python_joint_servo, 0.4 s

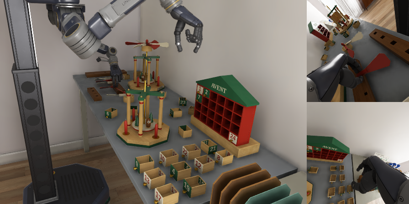R joints 89 84 -49 76 65 -91 6, 404 -622 443, 0 0 -100, 86 -50 0, 22, tips 15 21 124, 15 73 126, 7 43 74, -10 40 66, -21 39 59. L joints 68 62 -108 71 108 -64 -100, 412 273 46, 3 0 -100, 7 100 0, 15, tips 15 -32 124, 24 -61 126, 6 -62 125, -10 -40 66, -21 -39 60. Torso joints 648. Base. Camera -63 -1313 568, 41 83 -37, 90 -43 4
right.servo_j([1.546, 1.464, -0.849, 1.320, 1.142, -1.586, 0.112])
right.gripper.move(0.022)
right.move_thumb(0.015, 0.021, 0.124)
right.move_index(0.015, 0.073, 0.126)
right.move_middle(0.007, 0.043, 0.074)
right.move_ring(-0.010, 0.040, 0.066)
right.move_little(-0.021, 0.039, 0.059)
left.servo_j([1.194, 1.074, -1.888, 1.246, 1.877, -1.116, -1.741])
left.gripper.move(0.015)
left.move_thumb(0.015, -0.032, 0.124)
left.move_index(0.024, -0.061, 0.126)
left.move_middle(0.006, -0.062, 0.125)
left.move_ring(-0.010, -0.040, 0.066)
left.move_little(-0.021, -0.039, 0.060)
torso.move(0.648)
base.move(0.000, 0.000, 0.000)

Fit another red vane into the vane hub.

right.move_index(0.016, 0.073, 0.125)
right.move_ring(-0.010, 0.040, 0.065)
left.servo_j([1.191, 1.065, -1.888, 1.234, 1.873, -1.114, -1.749])
left.gripper.move(0.000)
left.move_thumb(0.015, -0.038, 0.124)
left.move_index(0.024, -0.055, 0.126)
left.move_middle(0.006, -0.057, 0.125)
